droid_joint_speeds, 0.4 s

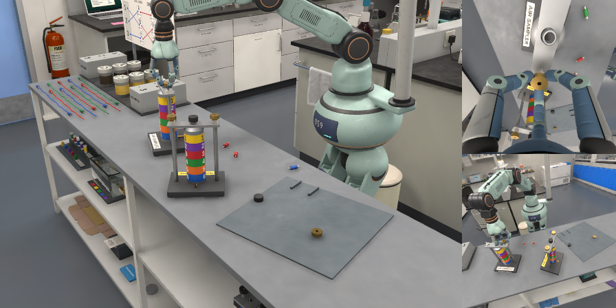R joints 15 48 46 1 79 -166, 637 -168 267, 0 -1 -100, -87 48 -1, 23, tips 0 -18 146, 17 10 146, -17 10 146. Torso joints 306. Base. Camera 1161 1389 783, -40 -81 -44, -89 45 -2

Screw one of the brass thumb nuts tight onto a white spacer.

[0.00, 0.01, 0.01, 0.00, -0.02, 0.00, 0.95, 0.000, 0.000, 0.000, 0.000, 0.000, 0.000, 0.000, 0.000, 0.000, 0.000, 0.000, 0.000, 0.000]
